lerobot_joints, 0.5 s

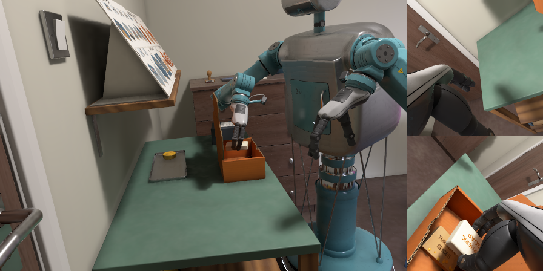R joints 65 25 -66 122 38 -82 21, 455 -12 854, 17 -12 -98, 55 84 0, 45, tips 15 16 125, 21 75 125, 4 76 125. L joints 17 50 24 136 56 -104 22, 419 382 942, 0 0 -100, -100 0 0, 96, tips 15 12 123, 21 -106 124, 4 -106 125. Torso joints 222. Base. Camera 959 908 1205, -37 -89 -28, -91 41 -9
{"right_j1.pos": 64.7, "right_j2.pos": 25.1, "right_j3.pos": -66.0, "right_j4.pos": 122.1, "right_j5.pos": 38.0, "right_j6.pos": -82.4, "right_j7.pos": 20.6, "right_grip.pos": 47, "right_thumb_x.pos": 15.2, "right_thumb_y.pos": 15.7, "right_thumb_z.pos": 124.6, "right_index_x.pos": 21.0, "right_index_y.pos": 75.1, "right_index_z.pos": 125.5, "right_middle_x.pos": 3.8, "right_middle_y.pos": 75.6, "right_middle_z.pos": 125.3, "left_j1.pos": 17.0, "left_j2.pos": 50.2, "left_j3.pos": 23.8, "left_j4.pos": 135.8, "left_j5.pos": 56.5, "left_j6.pos": -103.8, "left_j7.pos": 22.4, "left_grip.pos": 100, "left_thumb_x.pos": 15.1, "left_thumb_y.pos": 12.0, "left_thumb_z.pos": 123.1, "left_index_x.pos": 21.2, "left_index_y.pos": -105.6, "left_index_z.pos": 124.2, "left_middle_x.pos": 4.1, "left_middle_y.pos": -106.2, "left_middle_z.pos": 125.3, "t1.pos": 221.8, "forward.pos": 0.0, "left.pos": 0.0, "turn_left.pos": 0.0}

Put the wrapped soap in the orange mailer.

{"right_j1.pos": 58.9, "right_j2.pos": 26.1, "right_j3.pos": -69.5, "right_j4.pos": 118.2, "right_j5.pos": 31.3, "right_j6.pos": -75.1, "right_j7.pos": 19.2, "right_grip.pos": 31, "right_thumb_x.pos": 16.3, "right_thumb_y.pos": 35.1, "right_thumb_z.pos": 121.5, "right_index_x.pos": 20.7, "right_index_y.pos": 62.3, "right_index_z.pos": 123.2, "right_middle_x.pos": 4.1, "right_middle_y.pos": 68.8, "right_middle_z.pos": 124.2, "left_j1.pos": 17.0, "left_j2.pos": 50.2, "left_j3.pos": 23.8, "left_j4.pos": 135.8, "left_j5.pos": 56.5, "left_j6.pos": -103.8, "left_j7.pos": 22.4, "left_grip.pos": 100, "left_thumb_x.pos": 15.1, "left_thumb_y.pos": 12.0, "left_thumb_z.pos": 123.1, "left_index_x.pos": 21.2, "left_index_y.pos": -105.6, "left_index_z.pos": 124.2, "left_middle_x.pos": 4.1, "left_middle_y.pos": -106.2, "left_middle_z.pos": 125.3, "t1.pos": 221.9, "forward.pos": 0.0, "left.pos": 0.0, "turn_left.pos": 0.0}
